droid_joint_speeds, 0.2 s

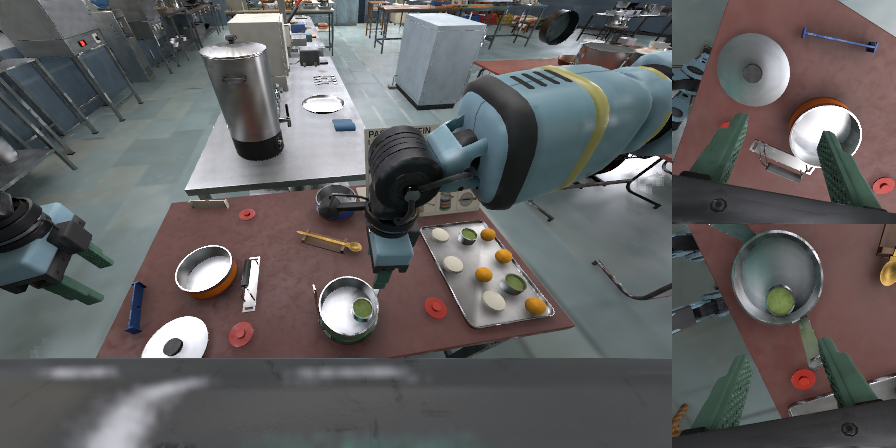R joints 128 25 -108 123 -76 73 0, 342 -73 234, 1 0 -100, 100 3 1, 58. L joints 126 89 -102 131 96 -96 -25, 310 400 246, 1 0 -100, 92 38 1, 60. Torso joints 487. Base. Head 0 49. Camera 131 1 587, 66 0 -75, 0 -100 0

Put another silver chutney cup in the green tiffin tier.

[0.00, 0.49, -0.11, -0.01, -0.07, 0.10, -0.23, 0.47, 0.00, 0.00, 0.00, 0.00, 0.00, 0.00, 0.00, 0.45, 0.001, 0.000, 0.000, 0.00, 0.00, 0.00]
